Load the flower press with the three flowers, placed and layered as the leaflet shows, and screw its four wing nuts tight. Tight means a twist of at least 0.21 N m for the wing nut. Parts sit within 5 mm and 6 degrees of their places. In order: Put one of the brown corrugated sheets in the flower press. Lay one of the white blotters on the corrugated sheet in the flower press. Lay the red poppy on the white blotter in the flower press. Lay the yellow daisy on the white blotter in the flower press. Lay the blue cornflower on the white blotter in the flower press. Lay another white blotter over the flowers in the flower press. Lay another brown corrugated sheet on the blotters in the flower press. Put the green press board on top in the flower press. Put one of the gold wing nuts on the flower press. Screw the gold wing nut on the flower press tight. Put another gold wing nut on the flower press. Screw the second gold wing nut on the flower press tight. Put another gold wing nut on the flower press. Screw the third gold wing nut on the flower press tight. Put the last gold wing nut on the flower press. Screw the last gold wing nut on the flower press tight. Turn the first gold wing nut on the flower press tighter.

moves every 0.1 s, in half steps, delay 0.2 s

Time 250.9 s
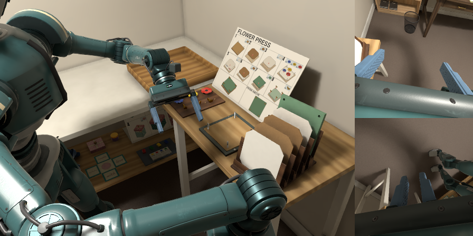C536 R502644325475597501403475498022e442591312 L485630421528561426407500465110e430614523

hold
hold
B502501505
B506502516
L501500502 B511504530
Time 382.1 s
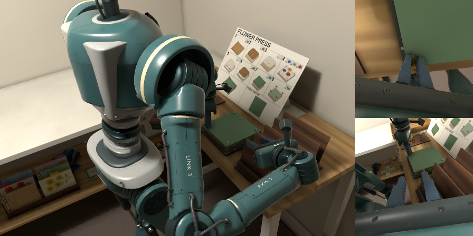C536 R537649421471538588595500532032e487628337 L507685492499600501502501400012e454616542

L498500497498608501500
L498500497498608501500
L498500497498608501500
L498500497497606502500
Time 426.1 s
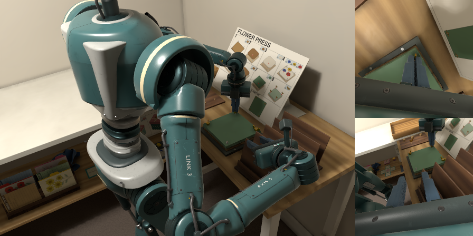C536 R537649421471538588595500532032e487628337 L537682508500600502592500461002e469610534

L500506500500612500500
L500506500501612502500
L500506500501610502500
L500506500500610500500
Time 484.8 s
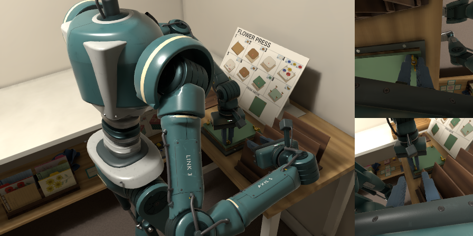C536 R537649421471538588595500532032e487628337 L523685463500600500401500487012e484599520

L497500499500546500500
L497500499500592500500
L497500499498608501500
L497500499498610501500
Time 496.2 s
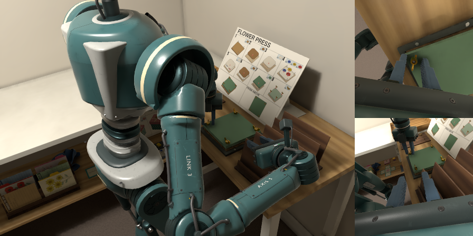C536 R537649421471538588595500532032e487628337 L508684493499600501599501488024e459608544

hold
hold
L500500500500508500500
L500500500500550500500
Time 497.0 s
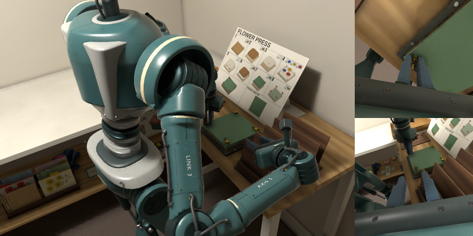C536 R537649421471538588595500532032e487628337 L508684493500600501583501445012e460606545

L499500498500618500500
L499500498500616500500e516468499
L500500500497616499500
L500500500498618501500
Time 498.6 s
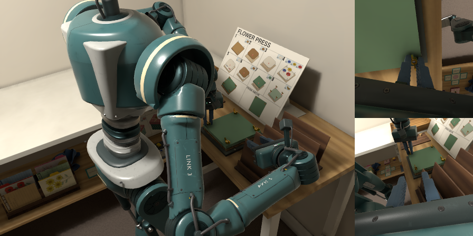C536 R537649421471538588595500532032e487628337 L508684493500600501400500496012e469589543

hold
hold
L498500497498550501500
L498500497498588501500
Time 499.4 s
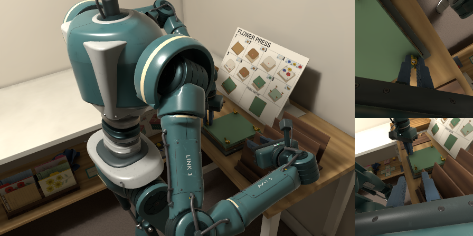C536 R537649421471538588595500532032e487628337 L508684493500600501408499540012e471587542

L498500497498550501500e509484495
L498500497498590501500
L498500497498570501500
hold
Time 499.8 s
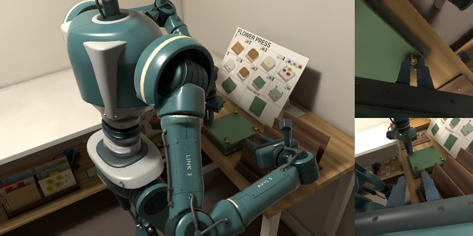C536 R537649421471538588595500532032e487628337 L508684493500600501420499560013e471586541

hold
hold
L496500498498552501500
L496500498498592501500
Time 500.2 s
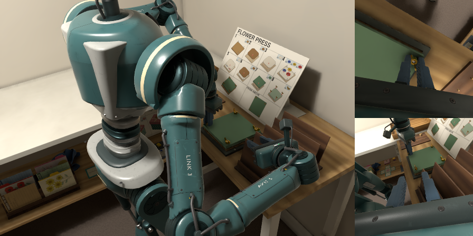C536 R537649421471538588595500532032e487628337 L508684493500600501433499574013e472584541

L496500498499570503500
hold
L498500501500512500500
hold
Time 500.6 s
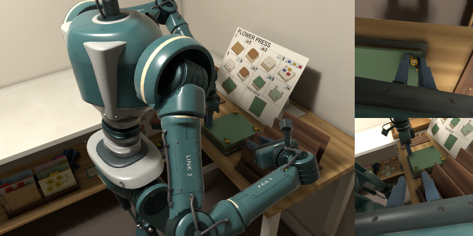C536 R537649421471538588595500532032e487628337 L508684493499600501468499595018e473583540

hold
L498500501500506500510
L498500501500506500509
hold
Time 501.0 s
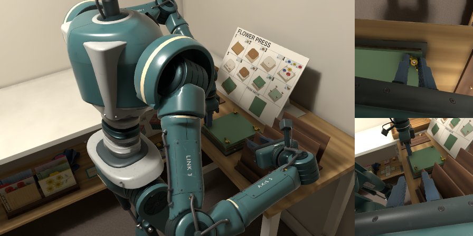C536 R537649421471538588595500532032e487628337 L508684493500600501469499595020e473583540

hold
L503496501500502500523
L501474502
L500446504501494497500
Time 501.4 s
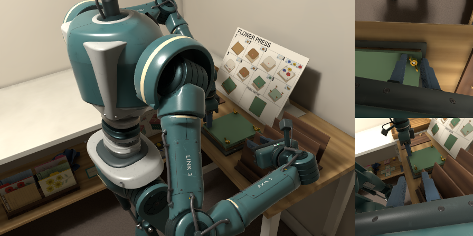C536 R537649421471538588595500532032e487628337 L508684493500600501471499596028e473583540

L505430523499474491500
L510426543498452482500
L511442556497436476500
L511460564495428473500
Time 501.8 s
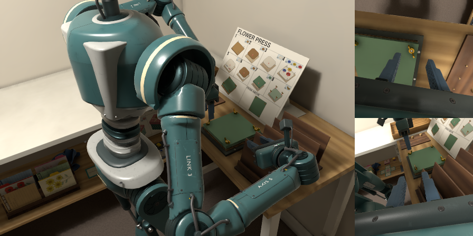C536 R537649421471538588595500532032e487628337 L509672496505600501459501591051e470576544

L513470567495426473500e437490539
L514470569497426472500
L512470568497426472500
L509470567495428473500
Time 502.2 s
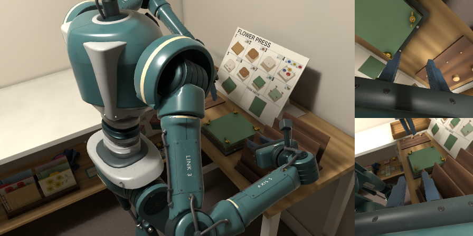C536 R537649421471538588595500532032e487628337 L511663510524597505420517557051e456571553

L509476556496442479500
L505484539498458485500
L503492520499476491500
L501498506
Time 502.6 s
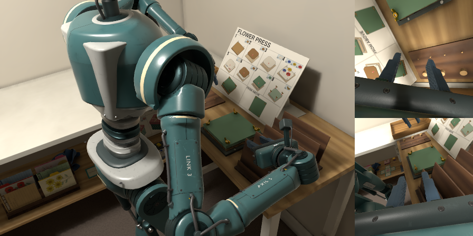C536 R537649421471538588595500532032e487629337 L513657523536592517407534514051e444573559

hold
L500500500
hold
hold
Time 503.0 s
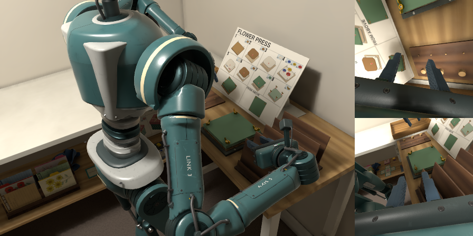C536 R537649421471538588595500532032e487629337 L513657525537591519407536508051e443574559

hold
hold
hold
hold
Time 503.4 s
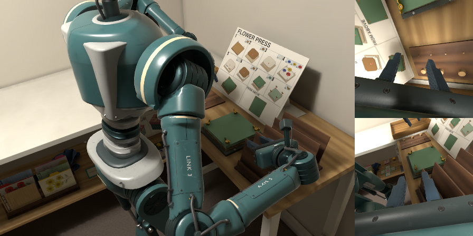C536 R537649421471538588595500532032e487629337 L513657525537591519407536508051e443574559

hold
hold
hold
hold
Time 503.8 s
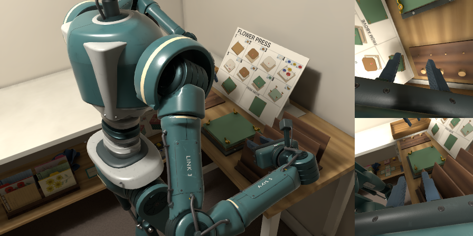C536 R537649421471538588595500532032e487629337 L513657525537591519407536508051e443574559

done
